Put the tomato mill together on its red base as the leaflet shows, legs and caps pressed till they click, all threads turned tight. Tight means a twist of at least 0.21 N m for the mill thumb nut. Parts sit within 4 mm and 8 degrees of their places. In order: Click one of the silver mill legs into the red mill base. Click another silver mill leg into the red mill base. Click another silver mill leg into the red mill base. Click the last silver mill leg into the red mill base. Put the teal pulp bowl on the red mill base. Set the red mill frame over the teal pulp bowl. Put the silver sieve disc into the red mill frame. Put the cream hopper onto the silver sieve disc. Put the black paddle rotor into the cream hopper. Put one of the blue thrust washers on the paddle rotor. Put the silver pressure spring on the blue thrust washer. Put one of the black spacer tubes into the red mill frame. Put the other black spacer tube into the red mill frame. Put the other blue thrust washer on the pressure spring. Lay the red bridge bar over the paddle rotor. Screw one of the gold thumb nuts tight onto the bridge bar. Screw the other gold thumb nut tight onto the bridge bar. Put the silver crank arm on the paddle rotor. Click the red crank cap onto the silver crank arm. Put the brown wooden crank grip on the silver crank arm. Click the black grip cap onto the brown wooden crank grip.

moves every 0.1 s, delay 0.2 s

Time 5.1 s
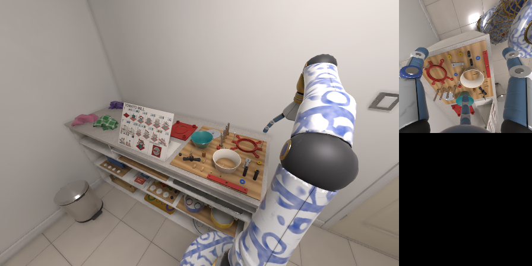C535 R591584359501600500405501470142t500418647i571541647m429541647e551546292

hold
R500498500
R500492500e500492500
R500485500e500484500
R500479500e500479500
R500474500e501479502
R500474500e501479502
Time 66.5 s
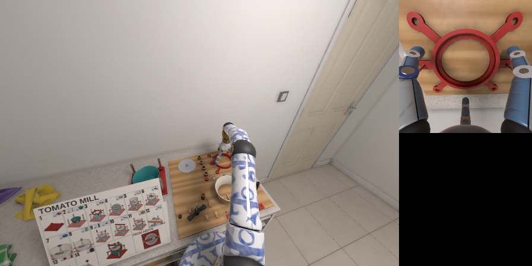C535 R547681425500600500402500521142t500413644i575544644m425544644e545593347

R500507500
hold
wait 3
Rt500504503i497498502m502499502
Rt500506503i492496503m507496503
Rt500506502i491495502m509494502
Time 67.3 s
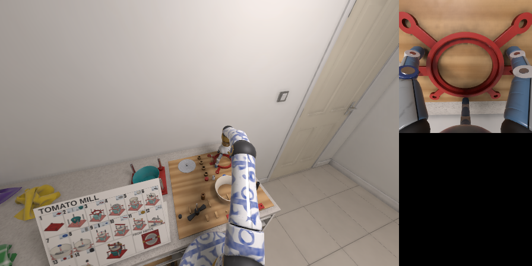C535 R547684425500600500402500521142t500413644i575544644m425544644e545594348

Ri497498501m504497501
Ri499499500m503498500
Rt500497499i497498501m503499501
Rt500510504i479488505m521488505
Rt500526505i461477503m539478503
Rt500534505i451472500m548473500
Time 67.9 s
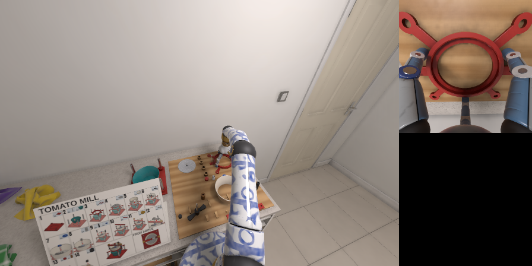C535 R547684425500600500402500521142t500419646i568539646m433539646e545594348

Rt500532505i453474500m546474500
R500499499t500529504i456475500m543475500
R499495499t500527504i459476501m541476501
R497488498t500526505i461477502m539478502
R486480495t500524504i464478502m537480502
R473475490t500522505i466480503m534482503
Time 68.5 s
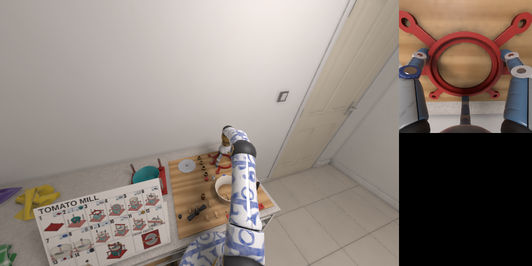C535 R547683425500600500402500521137t500421647i566538647m435537647e544592347

R458473484t500521504i467481503m532483503
R449474480t500520504i469482503m531484503
R444476479499499500500m530484503
R443478478t500519505i470483504
R443479478i471483504m529485504
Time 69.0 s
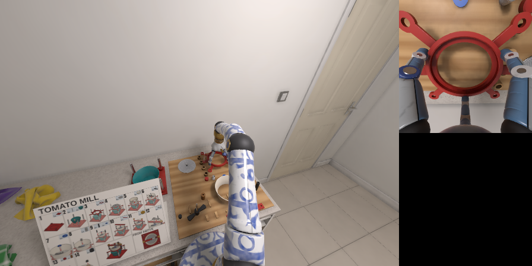C535 R528671418500600501402500521138t500420647i566538647m435537647e535578340

R443479478t500518505i472484504m528485504
R443480478t500519505i471483504
R444480479t500521505i468482504m531484503
R443479479t500523505i466481503m533483503
R443480478499500500500t500524505m534482503
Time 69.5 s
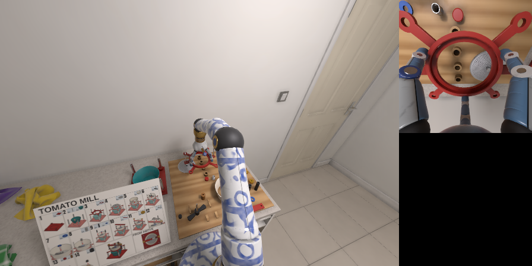C535 R497660406500600501402500521138t500420647i566537647m435537647e521568332

R443481478i465480503
R443483478
R442488478
R441494478
R441498478
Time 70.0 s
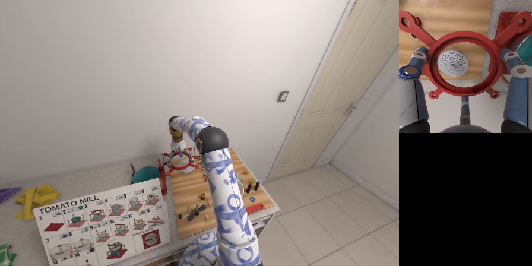C535 R467651395500600500402500521138t500420647i566537647m435537647e508567328

R441499478
R443499479
R447499480
R457499484
R470499489
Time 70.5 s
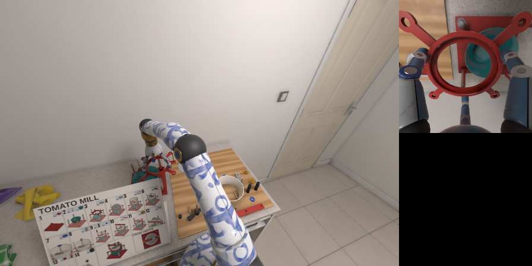C535 R436650383500600500402500521138t500420647i566537647m435537647e491575326

R485498494
R495498498499500500500
hold
hold
R498505501501500501500
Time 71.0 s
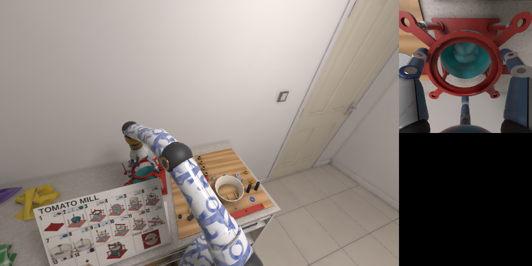C535 R424650379501600500402501521138t500420647i566537647m435537647e485579326

R496511501502500502500
R497512501
R499508501
R501503500
hold
